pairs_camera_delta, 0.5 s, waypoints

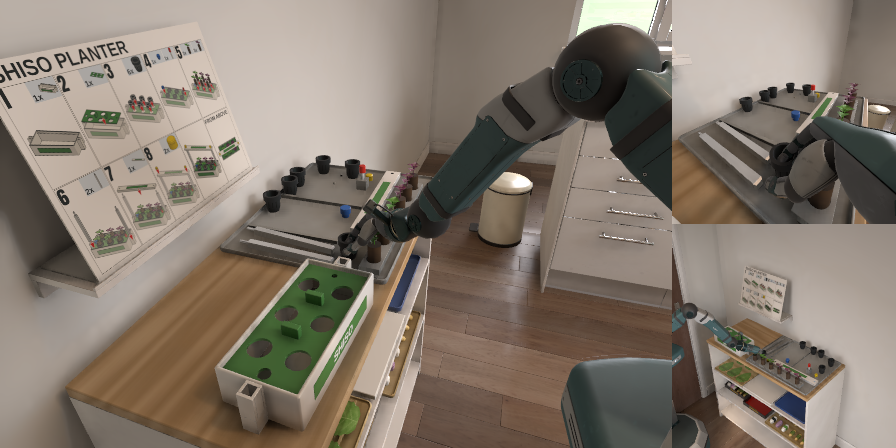R 28 45 957, -66 60 45, 12 -51 85, 13, tips 15 26 124, 15 65 125, 6 43 74. Base. Camera 1438, -4 -86 -51

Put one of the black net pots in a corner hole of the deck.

position x=+0 y=+0 z=+0 rotation rx=+0.0 ry=-0.1 rz=+0.0 grip=-12 thumb thumb_x=+0 thumb_y=+8 thumb_z=+0 index index_x=+1 index_y=-9 index_z=+0 middle middle_x=+0 middle_y=+0 middle_z=+0 | base forward=+0 left=+0 turn_left=+0.0
